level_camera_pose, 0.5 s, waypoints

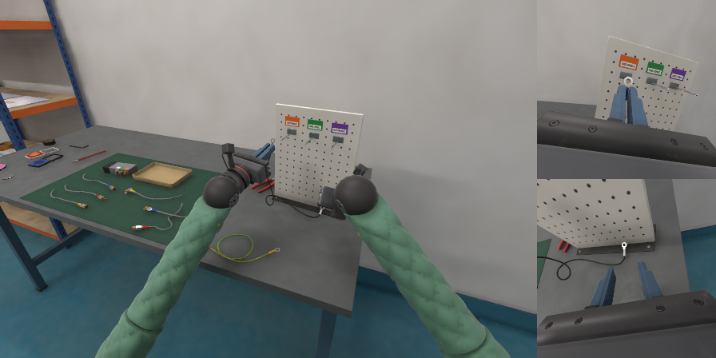R 187 448 645, 1 65 76, 96 20 -19, 36. L 1 307 734, 57 -25 78, 81 0 -59, 5. Camera 553, 0 49 87, 100 0 0
R547612411501565576596520481036 L500577433557475578581500441005

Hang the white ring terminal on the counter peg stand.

R542623420503575566591525467036 L500577433557475578581500441000
